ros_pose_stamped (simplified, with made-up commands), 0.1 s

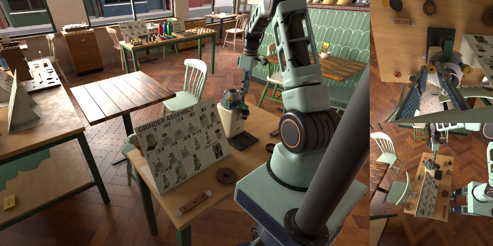R 485 -308 266, 1 1 -100, -32 95 1, 24. Base. Camera -136 486 734, 68 -46 -57, -58 -82 -3
pose: {position: {x: 0.4849, y: -0.3076, z: 0.2659}, orientation: {x: -0.165, y: 0.986, z: 0.004, w: 0.006}}
gripper: {position: 0.0243}
base: {forward: 0.0000, left: 0.0000, turn_left: 0.000}

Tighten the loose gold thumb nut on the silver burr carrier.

pose: {position: {x: 0.4851, y: -0.3075, z: 0.2658}, orientation: {x: -0.363, y: 0.932, z: 0.005, w: 0.005}}
gripper: {position: 0.0393}
base: {forward: 0.0000, left: 0.0001, turn_left: 0.000}
